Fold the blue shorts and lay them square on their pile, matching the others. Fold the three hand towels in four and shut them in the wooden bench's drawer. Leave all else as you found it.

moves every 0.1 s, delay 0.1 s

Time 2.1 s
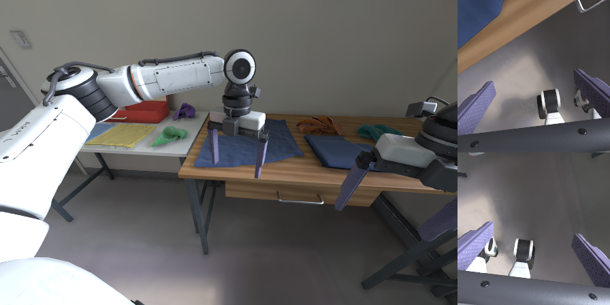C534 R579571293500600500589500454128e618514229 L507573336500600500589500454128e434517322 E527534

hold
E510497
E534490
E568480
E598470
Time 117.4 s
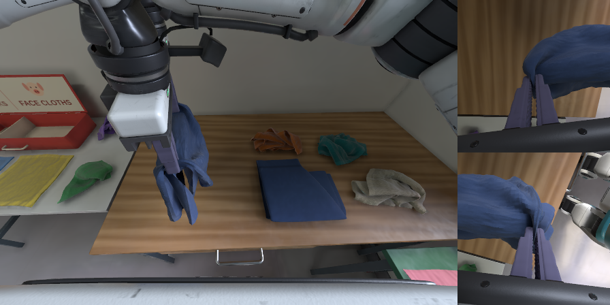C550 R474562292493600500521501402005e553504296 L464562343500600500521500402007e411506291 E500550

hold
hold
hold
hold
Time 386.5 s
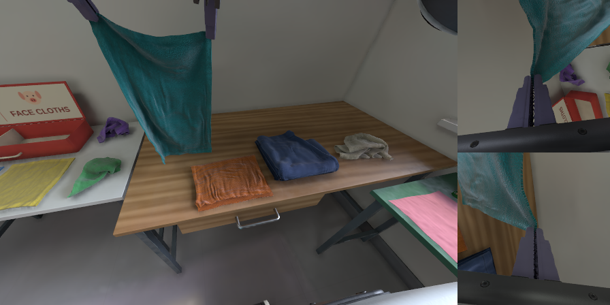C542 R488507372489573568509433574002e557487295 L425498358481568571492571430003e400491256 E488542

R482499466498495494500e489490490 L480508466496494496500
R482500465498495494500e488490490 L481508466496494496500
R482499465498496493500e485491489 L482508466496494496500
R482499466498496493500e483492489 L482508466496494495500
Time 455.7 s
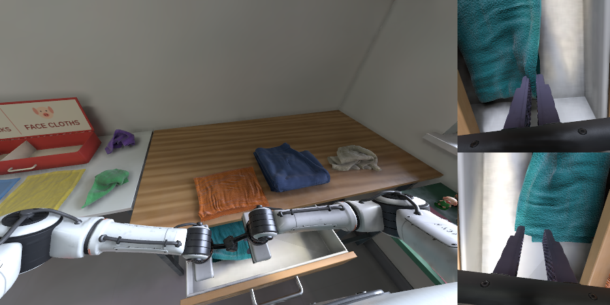C542 R521658296497599512480488597030e597580287 L482662287498599512520513403009e413570272 E488542

hold
hold
R499501497502500500503
R498502493505500501507
R496502489507499502500
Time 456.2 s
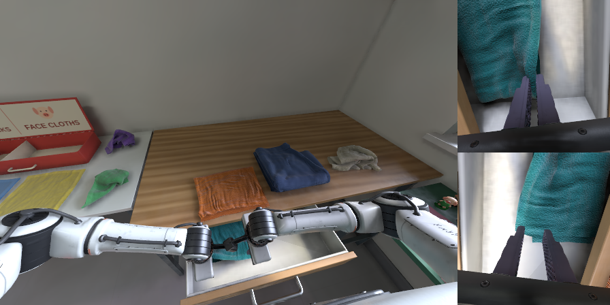C542 R520659295497599515480484597030e597581287 L482662287498599512520513403009e413570272 E488542

R496503487508499502512
R495504488510500502500
R495504490510500502500
R496507494508500501500
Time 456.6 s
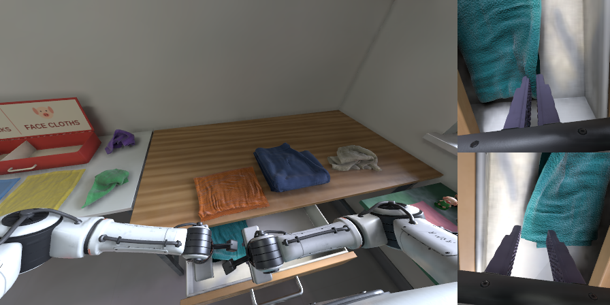C542 R518660290494596529480470593042e596586283 L482662287498599512520513403009e413570272 E488542

R498512499505500501500e496506497
R499516502 Le501496503
R500516503500500500503
R500513503500500500500 L500499500
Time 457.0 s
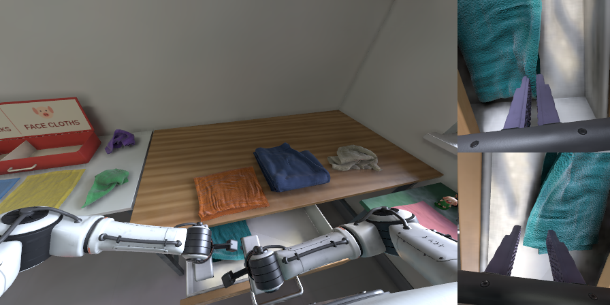C542 R518666290493594533480466592042e595588281 L483661287498599513521513403009e414568273 E488542

R500509502
hold
R500501500
hold
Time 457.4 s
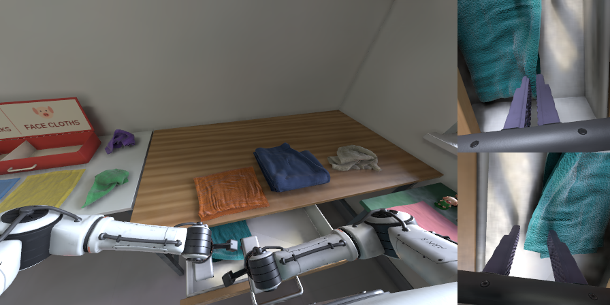C542 R518669290493594533480466592045e595588281 L482661287498599512520513403009e414568273 E488542

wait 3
R499501502500500500493
R499501503500500500487
R499501503
R499501503500500500493
R499501503
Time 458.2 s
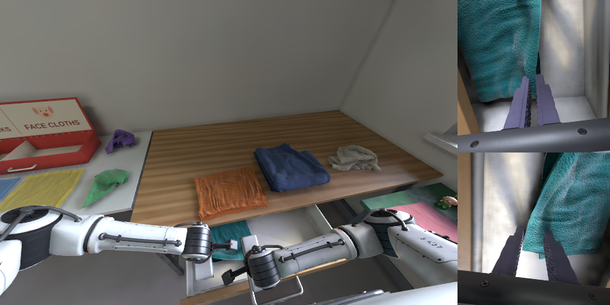C542 R517669291493594533480466592026e594588281 L482661287498599512520513403009e414568273 E488542

R499501503500500500494
R500501504
R500501504500500500494
R500501503
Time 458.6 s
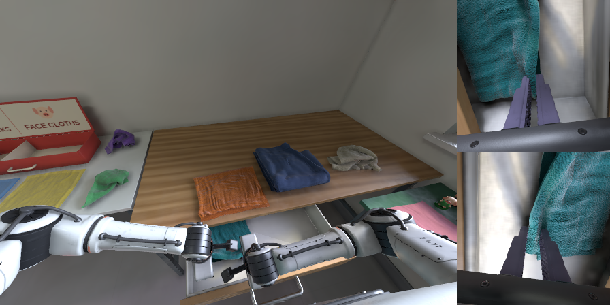C542 R517670293493594533480466592014e594588282 L482661287498599512520513403009e414568273 E488542

R499501503500500500495
R499501503
R499501503
hold
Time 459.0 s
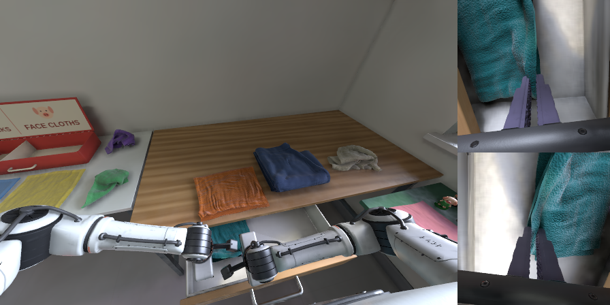C542 R517670294493594533480466592009e594588282 L482661287498599512520513403009e414568273 E488542

hold
R500501500500500500495
R500501500500500500495
hold
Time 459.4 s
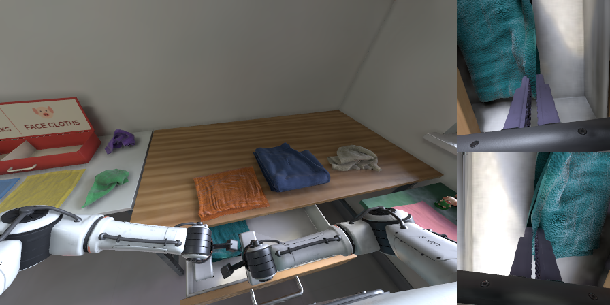C542 R517670295493594533480466592006e593588282 L482661287498599512520513403009e414568273 E488542

hold
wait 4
R500497500498500500500
R500495500496500499500
R501493501495500499500
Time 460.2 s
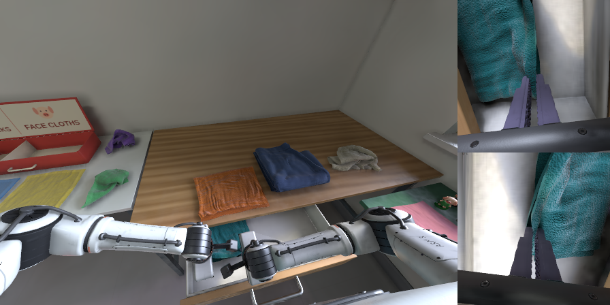C542 R517669295493595532480468592006e594587283 L482661287498599512520513403009e414568273 E488542

R500491500494500499500
R500490500493500498500
R500490500492500498500
R500490501492501498500
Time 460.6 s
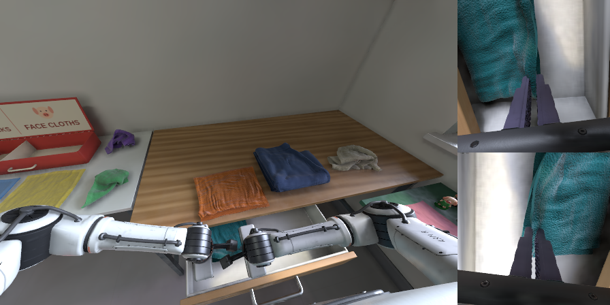C542 R517666295495597522479477595006e593584286 L482661287498599512520513403009e414568273 E488542

R500490500493501498500
R499492500494500499500
R500495500496500499500
R500497500498500500500
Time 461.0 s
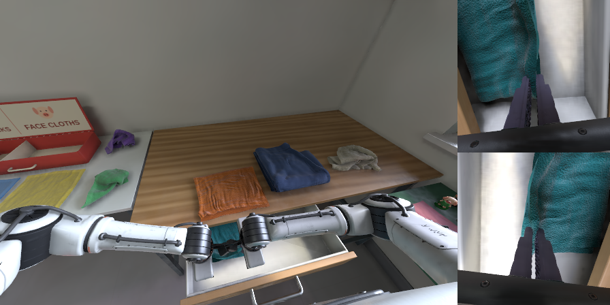C542 R517662295498599512479488597006e593582288 L482661287498599512520513403009e414568273 E488542

R500499500
hold
hold
R500502502501500500500
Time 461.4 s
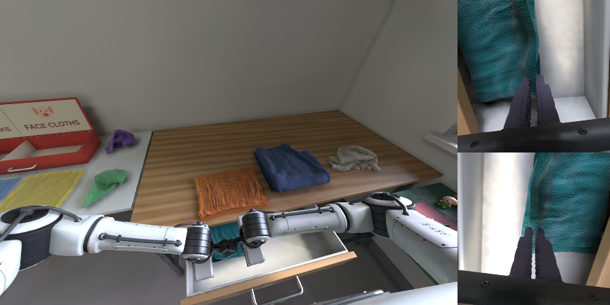C542 R517661295497599512479488597006e593582288 L482661287498599512520513403009e414568273 E488542

R499504503
R499506505502500500500
R499507507503500500500
R499507507503500501500
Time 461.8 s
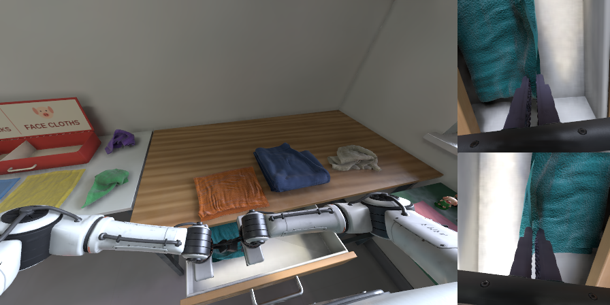C542 R516664297497599515479485597006e592583288 L482661287498599512520513403009e414568273 E488542

R499507507503500501500
R499506506503500500500
R499505504502500500500
hold
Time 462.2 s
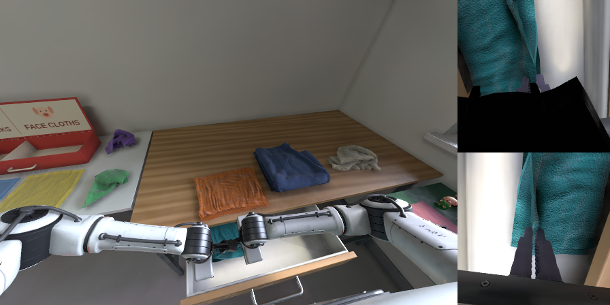C542 R516666300497598519479481596006e592584287 L482661287498599512520513403009e414568273 E488542

hold
hold
R500499498500500500514
R500498497500500500524
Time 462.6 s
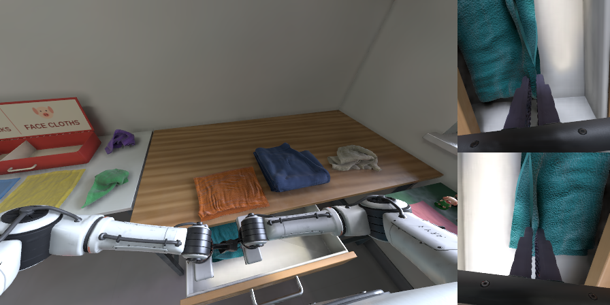C542 R516666299496598519479481596006e592584287 L482661287498599512520513403009e414568273 E488542

R501495496
R501492495500500500536
R501490495
R502489495
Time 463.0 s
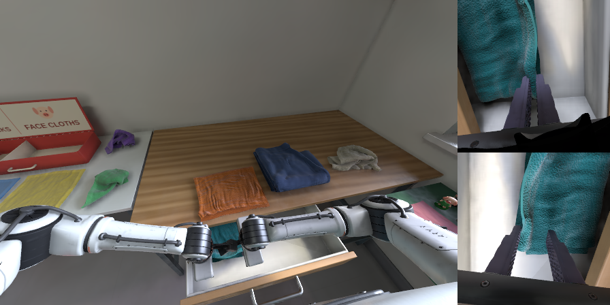C542 R516663297496598519479481596042e593583287 L482661287498599512520513403009e414568273 E488542

R501493496
hold
hold
hold
R502502497
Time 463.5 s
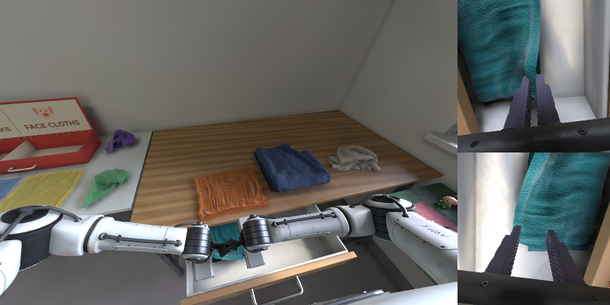C542 R517661296496598519479481596042e593583287 L482661287498599512520513403009e414568273 E488542

R504504493
R505504491
R504503492500500501500
R503502495e503498500
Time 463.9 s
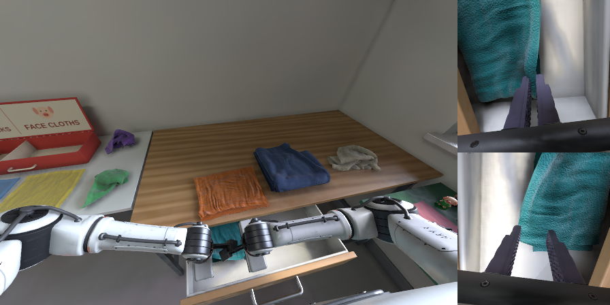C542 R518663293496598519479481596042e595584286 L482661287498599512520513403009e414568273 E488542

hold
hold
hold
R500500501499505500500
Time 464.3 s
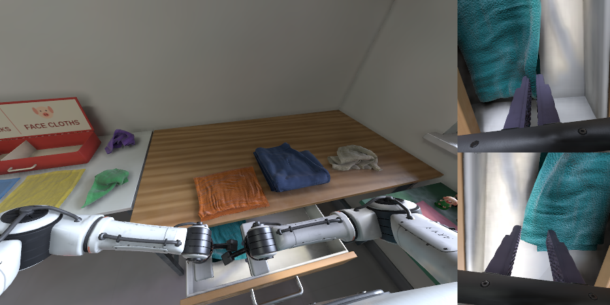C542 R519663292496598519479481596042e595583286 L482661287498599512520513403009e414568273 E488542

R501500501498510501500
R503500500497514502500
R504500500497517502500
R503500500497518502500
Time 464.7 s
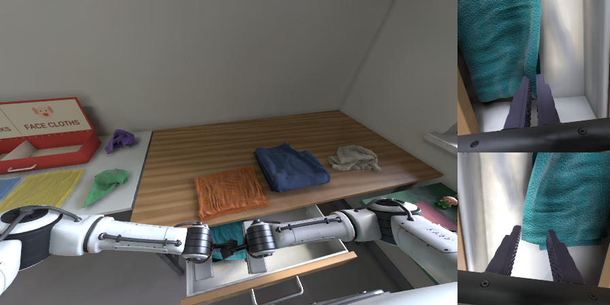C542 R520663293497599516496484599042e596584284 L482661287498599512520513403009e414568273 E488542

R503499500497518502500
R503499500496519502500
R503499500496519502500
R503499501497518502500
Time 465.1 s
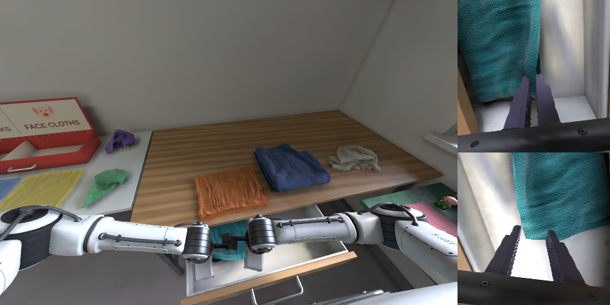C542 R521663293498599512524489596042e597586282 L482661287498599512520513403009e414568273 E488542

R504500501497518502500
R504500501497519502500
R503500500497519502500
R503499500497518502500
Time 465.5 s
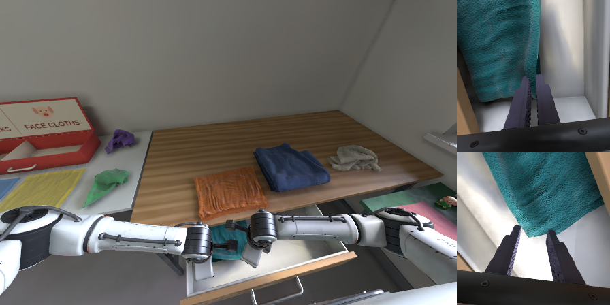C542 R522663293497600508551495586042e599587279 L482661287498599512520513403009e414568273 E488542

R503499500496518502500
R502499500496519503500
R502500500497519503500
R502500500497518502500e504500496
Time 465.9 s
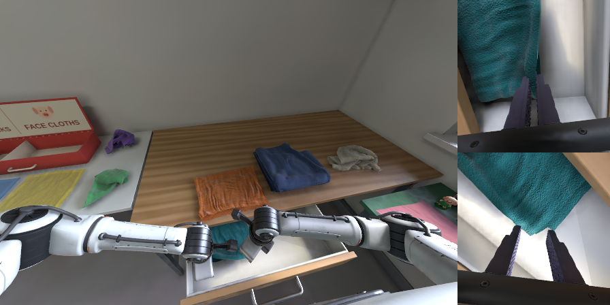C542 R523662293495600503573502568042e601588277 L482661287498599512520513403009e414568273 E488542

R502499501497518502500
R501499501497518502500
R501500499496518502500
R500500500497519502500
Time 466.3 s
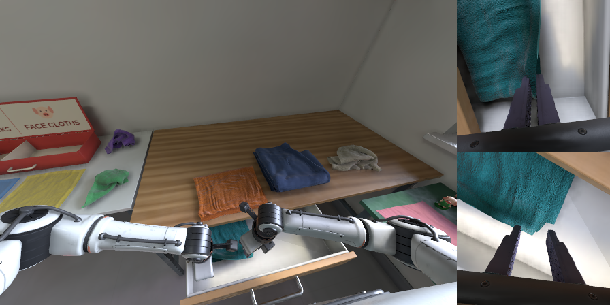C542 R524662293492600500589507546042e602588275 L482661287498599512520513403009e414568273 E488542

R500501500497518502500
R500504500497514502500
R500510500498509501500
R500515500499505500500
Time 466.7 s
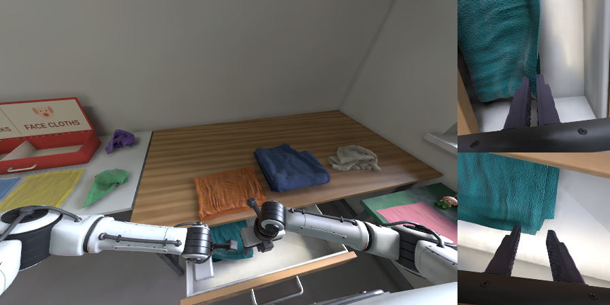C542 R524663293489599498597511523042e603590272 L482661287498599512520513403009e414568273 E488542

R499518499500501500500
R500515500
R500510500
R500505500
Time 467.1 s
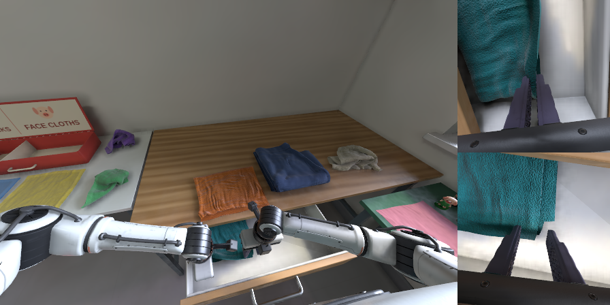C542 R524670293489599498597511520042e601592270 L482661287498599512520513403009e414568273 E488542

hold
R500501500
hold
R500500499500500500492
R499500499
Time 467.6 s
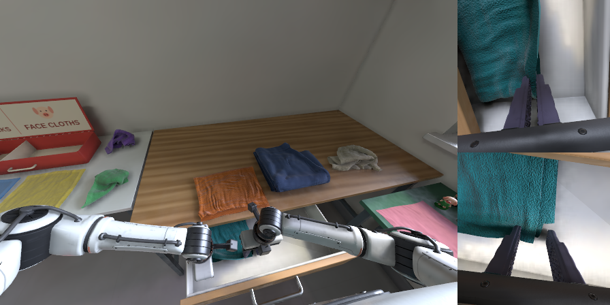C542 R524671293489599498597511521042e601592270 L482661287498599512520513403009e414568273 E488542

R497500500500500500486
R496500500
R497500500500500500494
R497500499
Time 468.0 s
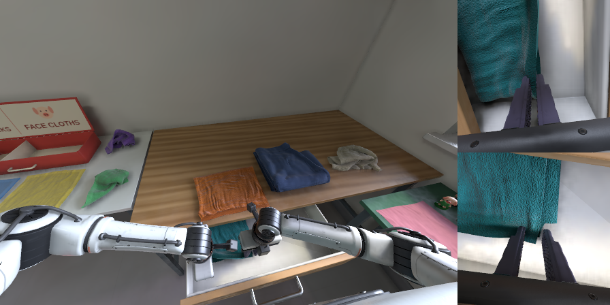C542 R523671293489599498597511521022e600592270 L482661287498599512520513403009e414568273 E488542

R497500499500500500494
R497500499
R497501500500500500494
R496501500
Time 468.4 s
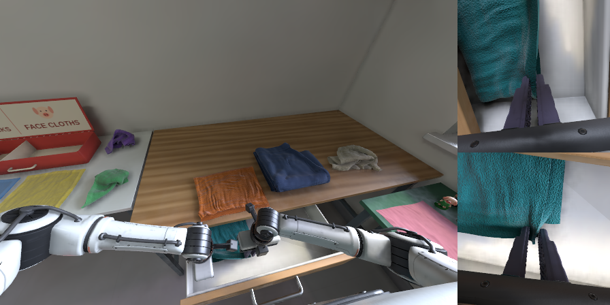C542 R522671292489599498597511521010e599593271 L482661287498599512520513403009e414568273 E488542

R496500499
hold
hold
R500500500500500500495
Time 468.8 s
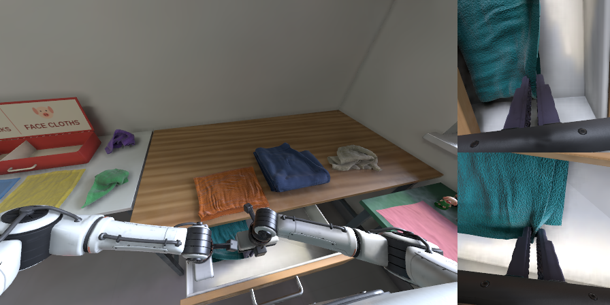C542 R520671292489599498597511521010e599593271 L482661287498599512520513403009e414568273 E488542

R500500500500500500495
R499501500
hold
hold
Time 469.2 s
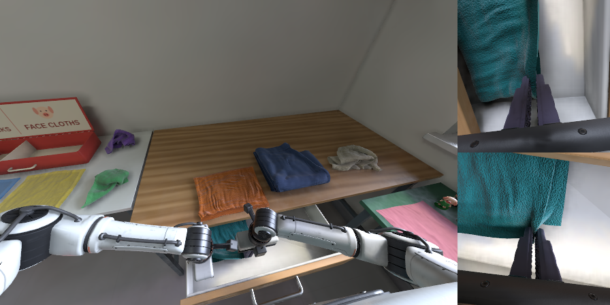C542 R520671292489599498597511521006e598593271 L482661287498599512520513403009e414568273 E488542

R500500500500500500490
hold
hold
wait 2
R500498501
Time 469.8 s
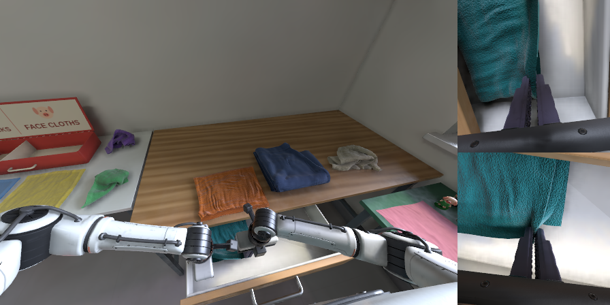C542 R520671292489599498597511521005e598593271 L482661287498599512520513403009e414568273 E488542

R500495501
R500492501
R500490501
R500490501
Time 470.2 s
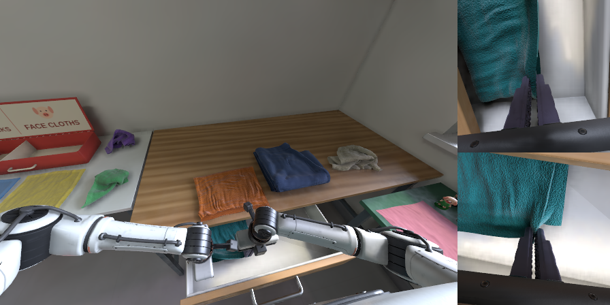C542 R520668293489599498597511521005e599593271 L482661287498599512520513403009e414568273 E488542

R500490501
R500489501500501499500
R500489501
R499492501e500496505
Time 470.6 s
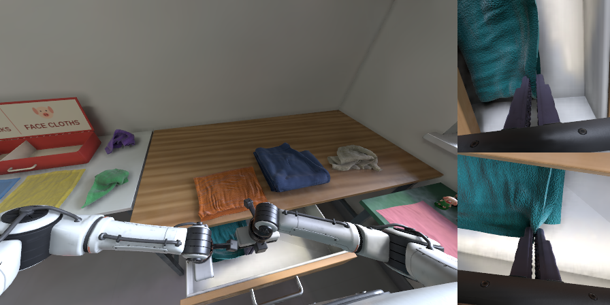C542 R520663293490599498597510520005e599592273 L482661287498599512520513403009e414568273 E488542

R500495501
R500497501
hold
hold
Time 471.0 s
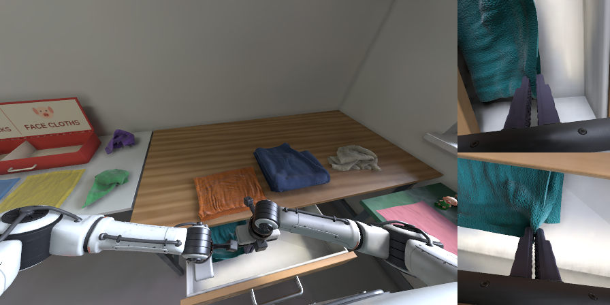C542 R520662293490599498597510520005e599591274 L482661287498599512520513403009e414568273 E488542

hold
R500497500 L500497501
R499493501 L500493501
R499489503 L499489502
R500487503 L499487503
